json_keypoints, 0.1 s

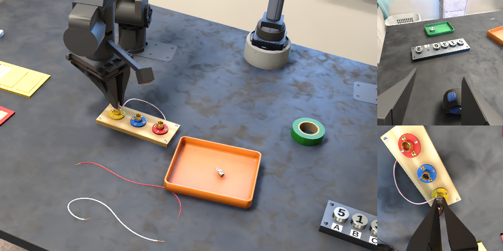R 314 -242 45, 0 0 -100, 90 -43 0, 10. L 297 334 105, 83 -37 -42, -48 -86 -19, 75. Camera 1079 53 705, -74 -15 -66, -25 97 6
{"right": {"points": [313.9, -241.3, 164.6, 300.1, -235.2, 44.6, 327.1, -248.0, 44.6]}, "left": {"points": [197.2, 378.8, 155.7, 273.8, 293.5, 96.4, 319.4, 374.9, 114.4]}}

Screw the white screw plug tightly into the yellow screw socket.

{"right": {"points": [313.8, -241.3, 164.6, 293.2, -232.0, 44.7, 333.7, -251.2, 44.6]}, "left": {"points": [197.1, 378.9, 155.7, 273.8, 293.7, 96.4, 319.3, 375.1, 114.4]}}
